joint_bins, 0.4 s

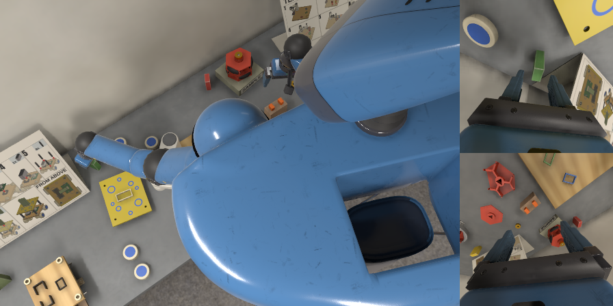R joints -26 15 108 0 -110 31, 498 -14 265, 20 10 -97, 9 99 12, 94. L joints 51 34 41 0 -52 1, 466 695 76, 24 31 -92, -79 62 0, 50. Torso joints 819. Base. Camera -225 252 1400, 41 -4 -91, -21 -98 -5

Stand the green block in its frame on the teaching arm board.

128 127 129 128 128 128 255 128 139 96 128 150 128 136 128 128 128 128
